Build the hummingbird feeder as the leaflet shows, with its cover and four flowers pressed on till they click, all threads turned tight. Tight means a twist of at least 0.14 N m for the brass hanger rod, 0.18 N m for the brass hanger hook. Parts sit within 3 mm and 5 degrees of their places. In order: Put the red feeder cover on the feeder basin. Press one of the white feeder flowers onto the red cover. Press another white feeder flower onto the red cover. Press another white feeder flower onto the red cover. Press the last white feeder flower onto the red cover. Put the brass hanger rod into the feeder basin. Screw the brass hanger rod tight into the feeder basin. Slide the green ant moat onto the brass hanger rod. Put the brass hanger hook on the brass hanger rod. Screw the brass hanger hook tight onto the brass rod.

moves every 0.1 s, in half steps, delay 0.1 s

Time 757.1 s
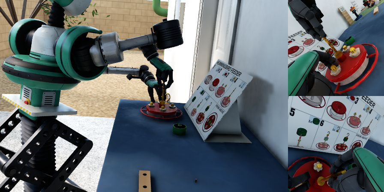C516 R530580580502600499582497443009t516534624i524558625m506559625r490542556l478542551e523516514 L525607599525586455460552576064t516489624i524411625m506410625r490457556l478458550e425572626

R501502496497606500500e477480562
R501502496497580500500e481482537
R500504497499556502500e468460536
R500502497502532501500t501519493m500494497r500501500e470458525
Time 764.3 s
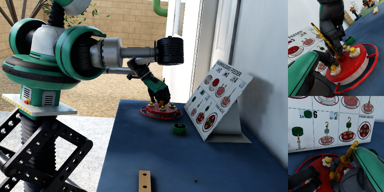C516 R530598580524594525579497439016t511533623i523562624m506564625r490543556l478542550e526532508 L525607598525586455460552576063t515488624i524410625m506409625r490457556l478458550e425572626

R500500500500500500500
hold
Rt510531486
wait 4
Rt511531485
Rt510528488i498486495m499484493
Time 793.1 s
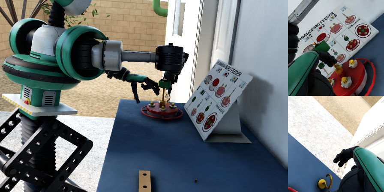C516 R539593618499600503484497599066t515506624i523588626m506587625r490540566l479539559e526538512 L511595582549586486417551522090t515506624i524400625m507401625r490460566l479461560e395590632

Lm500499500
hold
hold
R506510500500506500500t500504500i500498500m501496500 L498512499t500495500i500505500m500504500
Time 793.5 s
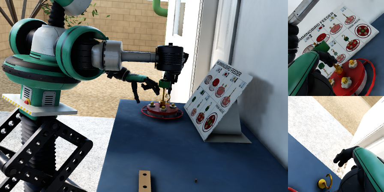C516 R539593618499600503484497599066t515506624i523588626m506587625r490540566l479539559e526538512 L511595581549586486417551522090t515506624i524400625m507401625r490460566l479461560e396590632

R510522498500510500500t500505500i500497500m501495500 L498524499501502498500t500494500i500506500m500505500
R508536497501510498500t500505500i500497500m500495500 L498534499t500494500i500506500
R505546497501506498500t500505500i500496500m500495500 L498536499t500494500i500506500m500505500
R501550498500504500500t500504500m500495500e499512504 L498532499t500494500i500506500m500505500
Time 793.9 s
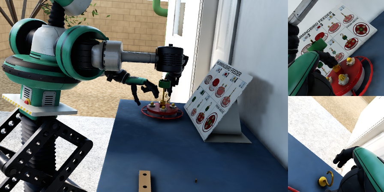C516 R541597618499600503489497599060t515510624i523586626m507583625r490540566l479539559e526539512 L511598581550586486417551523080t515501624i524406625m507405625r490460566l479461560e394591632

R500546500t500504500i500496500m500495500 L500522500t500494500i500506500m500505500
R500538500t500504500i500496500m500495500 L500514500t500495500i500506500m500505500
R500534500t500504500i500496500m500495500 L500510500t500495500i500506500m500505500
R500520500t500504500i500495500m500495500 Lt500495500i500506500m500505500
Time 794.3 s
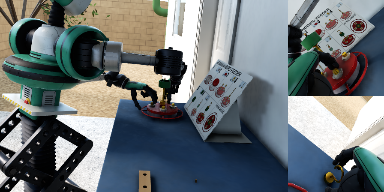C516 R541607617500600503491497600050t515515624i523581626m506577625r490540566l479539559e526542513 L511604581549586486417551523067t515494624i523413625m507411625r490460566l479461560e392593630

R499512502t500504500i500495500m500495500 Lt500501500i500501500m500505500
Rt500504500i500494500m500495500 Lt500497500i500501500m500501500
R500500500t500504500i500494500m500495500 Lt500492500i500503500m500502499r500500499l500499498
Rt500504500i500494500m500495500 Lt500487500i499506500m500504499r500500497l500500497
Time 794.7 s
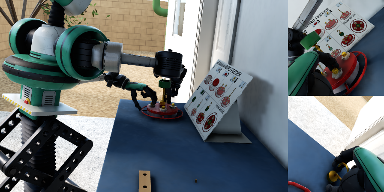C516 R541611617500600503491497600037t515520624i523574626m506570625r490540566l479539559e526544513 L511605581549586486417551523063t515493624i524416625m507415625r490460566l479461560e392593630

Rt500504500i500494500m500495500 Lt501486499i499507500m500506499l501500497
Rt500504500i500494500m500495500 L500504500t501486499i499508500m500508499r500500497l501500497
Rt500505500i500494500m500495500 L500506500r500500497
Rt500505500i500494500m500494500 L500510500r500500497l500500498
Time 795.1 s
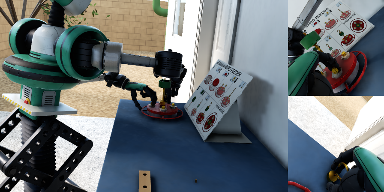C516 R541611617500600503491497600026t515524624i523567626m506564626r490540566l479539559e526544513 L511605581549586486417551523059t515490624i524417625m506414625r490460563l479461556e392593630

Rt500505500i500493500m500494500 L500514500r500500497l500500498
Rt499500500i500493500m500500499 L500514500r500500497l500500498
Rt500505499i500497499m500498499 Ll500499498
Rt501511497i499497498m500496498r500501498l500500498 Lt501489499m500509499r500499498l500499498
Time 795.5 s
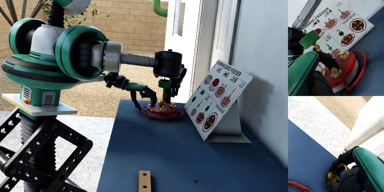C516 R541611617500600503491497600020t515526625i524561627m506560626r490540566l479539559e526544513 L511606581549586486417551523058t515489624i524417625m506414625r490460559l479461554e392593630

Rt502513497m500495498r500500497l501500497
Ri499496498r500500497 Ll500499499
Rt501510497r500500497l501501497 Lr499499499l500499499
Rr500500497 Ll500499499
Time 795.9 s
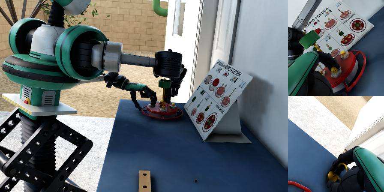C516 R541611617500600503491497600018t516528624i523562626m507560625r490540563l479539557e526544513 L511606581549586486417551523058t515489624i524417625m506414625r491459557l479459552e392593630

R500494500i499494498m499495498r500500497l500500498 Lr499499499
R501474498r500500497l500500498 Lr500498499
R500450497500496500500t501510498l500500498
R499426492500492500500r500501497l500501498
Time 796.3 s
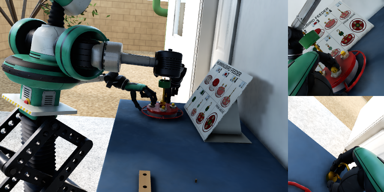C516 R541609617500600503491497600018t516528624i523561625m506560625r491540560l479540554e526543513 L511606581549586486417551523058t515489624i524417625m506414625r490458556l478458551e392593630

R496410483500488500500t501511498m500495498e503464479
R495390475500482500500t501512497i499494498m500494498l500501499e501458474
R494378468500476500500t501513496i499493498r499501499l500501499e500462476 Lm501509500
R490372460500472500500e498466475
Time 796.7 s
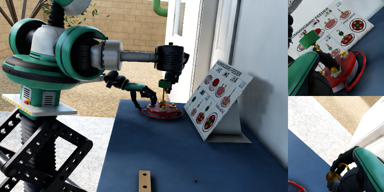C516 R540590614500600504482496598018t516528624i523561625m506560625r491541557l479541552e527537508 L511606581549586486417551523058t515489624i524417625m506414625r490457556l478458551e392593630

R487378448499468502500m500494497r499501499l500501499e497470473 Li498508499m501509499
R483388437499460502500r500501499e495472472 Lt500489500
R479402426499454502500
R477430416499450502500
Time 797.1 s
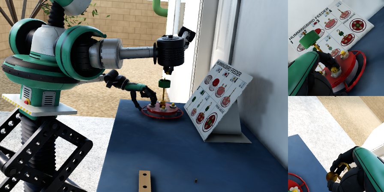C516 R537564603499600504460496591017t516529624i524562625m506560625r490542556l478542551e526530502 L511606581549586486417551523058t515489624i524417625m506414625r490457556l478458551e392593630

R477464414499448502500 Li498507500m501508499
R479504421499448502500 Lt501488499
R483532435499454502500
R490548457499468502500
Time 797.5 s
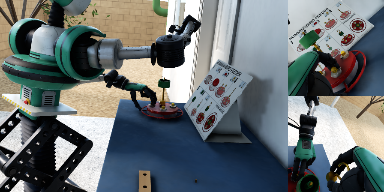C516 R531556586498600504429496571017t516529624i524561625m506560625r490542556l478542551e525530494 L511606581550586486417551523058t515489624i524417625m506414625r490457556l478458551e392593630

R494544476497482503500
R498528493
hold
hold
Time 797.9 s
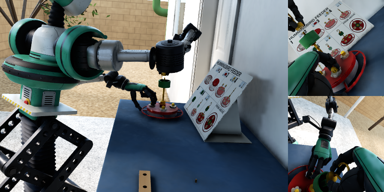C516 R529563579497600503419496559017t516529624i524561625m506560625r490542556l478542551e525533491 L511606581549586486417551523058t515489624i524417625m506414625r490457556l478458551e392593630

R501500498
hold
Lm502509499
hold
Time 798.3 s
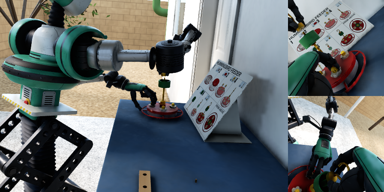C516 R529564579497600502419496559017t516529624i524561625m506560625r490542556l478542551e525533491 L511606581549586486417551523058t515489624i524417625m506414625r490457556l478458551e392593630

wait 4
Li498508499
hold
Lt501489500
Lm501508499
hold
hold
R506500502504500501500 Lt502488499
R510502501507500504500e498494493
R510502501509500505500e498496493
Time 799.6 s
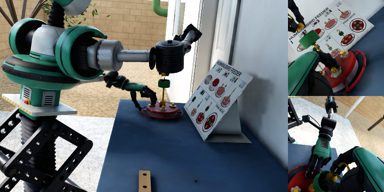C516 R530564580496600504419495558017t516529624i524561625m506560625r490542556l478542551e525534491 L511606581549586486417551523058t515489624i524417625m506414625r490457556l478458551e392593630

R510500501506500505500e500506497
R507502501503500503500e500504500
R502502501502500501500t500512497r500501500
hold
